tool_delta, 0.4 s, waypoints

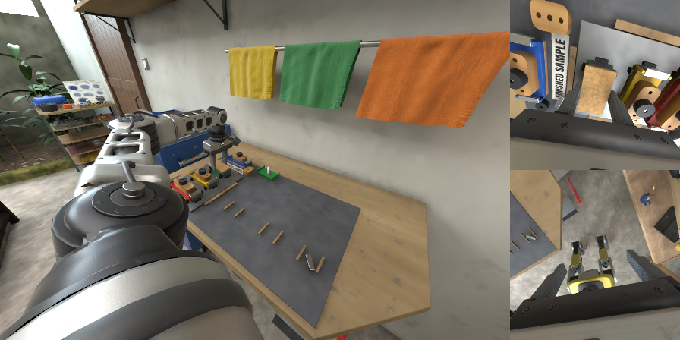R 255 147 -38, 0 100 0, 56 0 -83, 110. L -153 372 629, -7 100 6, -63 0 -78, 49. Base. Head 56 32. Camera 429, 0 54 84, 100 0 0

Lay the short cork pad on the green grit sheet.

L502500509500506500494
